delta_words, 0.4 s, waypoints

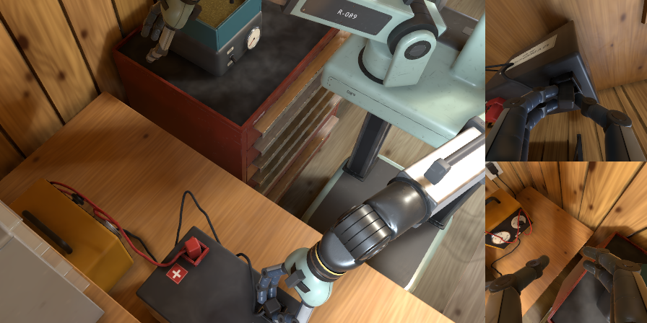R -195 706 706, -57 82 -7, -12 0 99, 50, tips 0 -34 145, 12 33 147, -12 33 147. L 51 803 185, -46 87 -21, 41 0 -91, 21, tips 0 19 145, 12 -19 147, -12 -18 147. Camera 1030, 0 86 51, 100 0 0

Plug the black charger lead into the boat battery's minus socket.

R right 0 ccw 1 open 1t500499501i500500500m500500500 L right 2 up 4 tipaway 0 open 6t500503500i500497500m500497500
